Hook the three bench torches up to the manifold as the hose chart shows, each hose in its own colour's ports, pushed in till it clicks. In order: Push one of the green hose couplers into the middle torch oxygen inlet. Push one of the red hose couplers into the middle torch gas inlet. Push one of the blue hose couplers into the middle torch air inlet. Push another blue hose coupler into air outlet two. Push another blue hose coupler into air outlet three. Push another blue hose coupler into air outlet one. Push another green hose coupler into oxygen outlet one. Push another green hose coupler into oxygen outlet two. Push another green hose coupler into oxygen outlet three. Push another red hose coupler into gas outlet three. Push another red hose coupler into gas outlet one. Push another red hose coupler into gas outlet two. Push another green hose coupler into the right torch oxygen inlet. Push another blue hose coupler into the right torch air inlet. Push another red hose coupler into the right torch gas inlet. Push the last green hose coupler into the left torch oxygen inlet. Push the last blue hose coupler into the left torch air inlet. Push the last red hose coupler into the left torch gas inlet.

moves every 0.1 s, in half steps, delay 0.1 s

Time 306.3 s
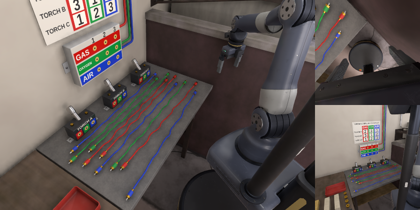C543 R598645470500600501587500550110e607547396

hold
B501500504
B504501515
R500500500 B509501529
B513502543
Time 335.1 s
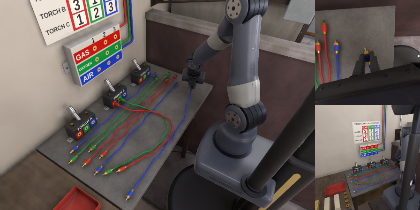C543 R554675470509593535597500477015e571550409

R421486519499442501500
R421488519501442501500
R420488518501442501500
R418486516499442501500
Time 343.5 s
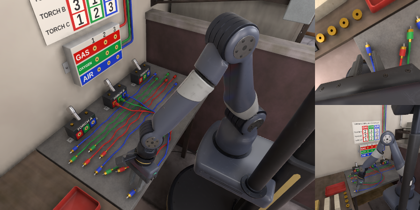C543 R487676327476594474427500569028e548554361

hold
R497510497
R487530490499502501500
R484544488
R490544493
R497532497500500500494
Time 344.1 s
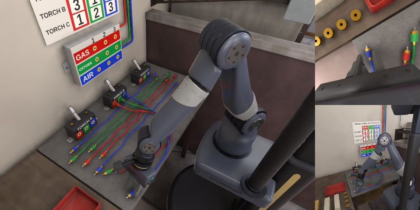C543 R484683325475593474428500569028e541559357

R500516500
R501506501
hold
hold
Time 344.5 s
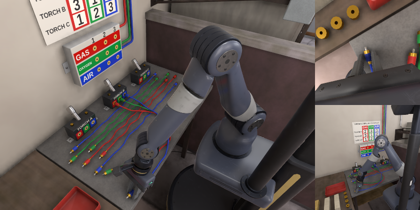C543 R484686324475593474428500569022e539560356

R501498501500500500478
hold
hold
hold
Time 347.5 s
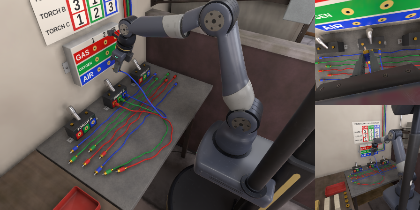C543 R458632451466593515541500591015e547557402

R482526557501516501500
R488530530501508501500
R495518511
R500504503
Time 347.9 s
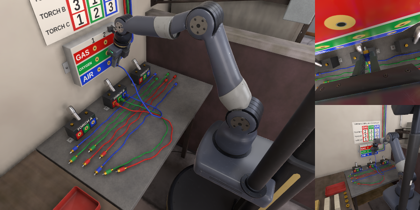C543 R454638462468593519550500587015e542561407

R504498498500500500500
hold
R501498499
R494498503
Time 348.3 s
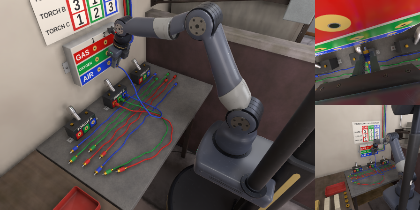C543 R454638462467593519550500587015e541562407

R489496506
R487498507
R490498507
R490498507
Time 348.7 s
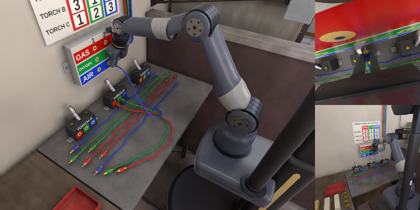C543 R452638464468593519550500587015e539564408

R486498509
R483498509
R482498510
R482500510
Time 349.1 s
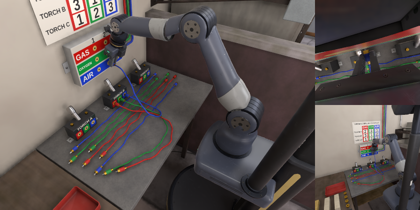C543 R451638465469593518550500587015e537565409

hold
R494498503
R499498501
R503498497
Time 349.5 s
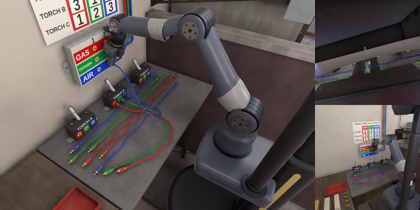C543 R450638465469593518550500586015e537566410

R506498497
hold
R506498497
hold
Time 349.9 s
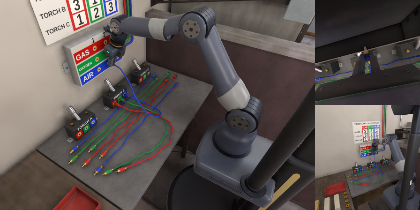C543 R450638465467593519550500586015e538565409

hold
R503498500500500500500
hold
hold
hold
R503498500
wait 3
R503498500500500500513
hold
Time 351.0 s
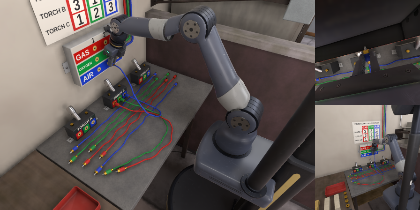C543 R450638465467592519550500586015e538565409

hold
hold
R503494497
R511474491
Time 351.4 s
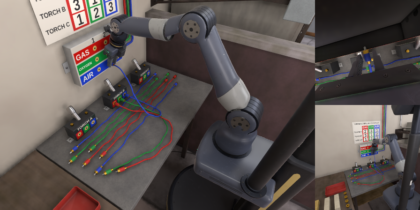C543 R450638465467593519550500586028e538565409

R521458478500496500500
R528466447499486499500
R533492416499474499500
R536514396499466499500
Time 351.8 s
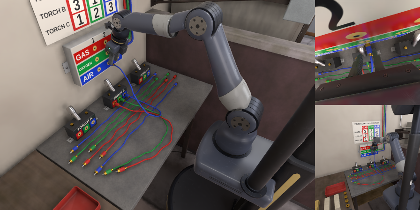C543 R454632457466593516544500590028e545558403

R535530385500462497500
R534536383498460496500
R533536382497460497500
R525540381497456497500
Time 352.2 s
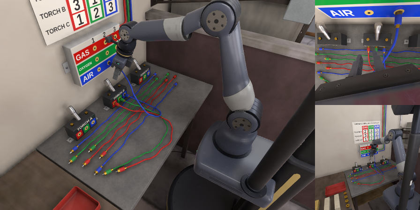C543 R461638435465593508520499598028e551553395

R513542379500454497500
R492546384500450497500
R470548389498448496500
R445550404498448496500
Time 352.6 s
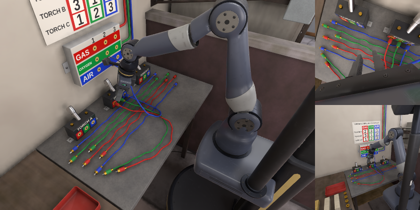C543 R462649406467594494480499598028e550552388

R426550416500448497500
R412548430500450497500
R402546443500452497500
R398544450500454500500
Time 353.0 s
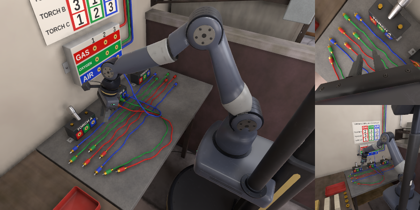C543 R445660388475595483444500583028e530565386

R401544450500454500500
R417546451500458500500
R437546456500466500500
R461540466500476500500
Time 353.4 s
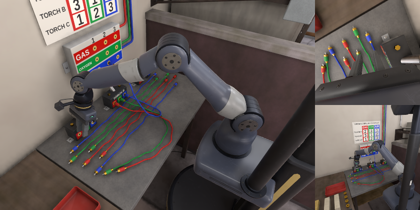C543 R426670376483596476420500560028e512584383

R482530475500484503500
R495514487500492503500
hold
hold
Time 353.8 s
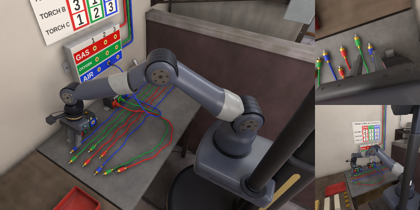C543 R422676372485596475414500551028e509589381

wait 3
R503496500
hold
hold
R501502501
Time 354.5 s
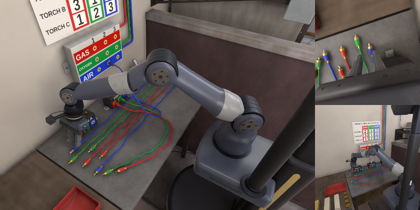C543 R422675372485596475414500552028e509588381

R494520500
R487538499
R490544499
R496538499500500500494
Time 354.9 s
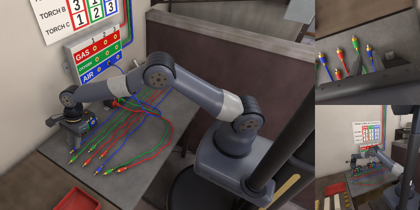C543 R419681371485596475414500552028e506594381

R500524500
R501510501
R501500501
hold
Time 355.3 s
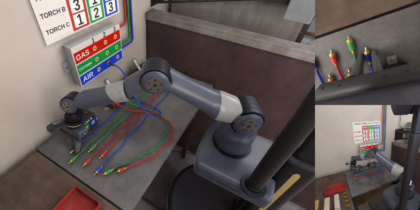C543 R419686371485596475414500551022e505596381

R503498500500500500478
hold
hold
hold
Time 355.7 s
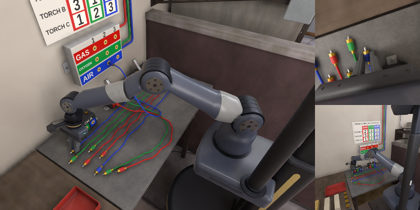C543 R419686371485596475414500551015e505596381

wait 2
R510476501499506501500
R516450504499512501500
R520426514500524500500
R523414525501534499500
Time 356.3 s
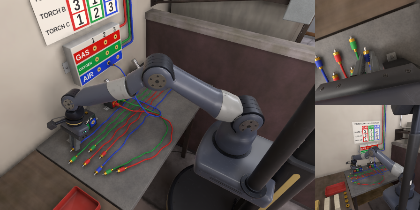C543 R421679372483595476418500557015e509588381

R522406538500546500500
R520412549500554500500
R518414556501558499500
R517414558501558499500
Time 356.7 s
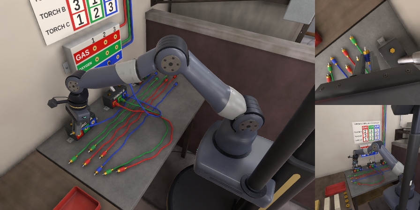C543 R425662379476595482440500580015e517577383

R518412562500558500500
R524416567500558500500
R532422583500556500500
R540432594500552500500
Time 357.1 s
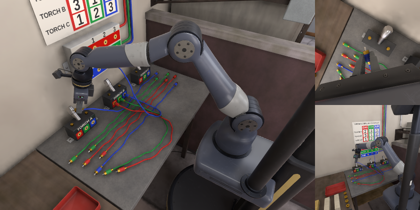C543 R429642395471596495486500599015e529565386

R548446604501546501500
R552460608503538500500
R556472609500530500500
R559482612500526500500
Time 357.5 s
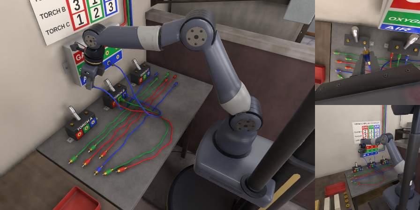C543 R439631418471595505518500598015e537560393

R559488612500522500500
R559494612500520500500
R559498609501518501500
R559498609503516500500
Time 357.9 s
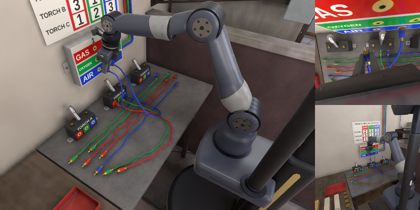C543 R450629440471595509533501594015e542559399

R561498610503516500500
R556502606500516500500
R539518595500514500500
R520534577501512499500
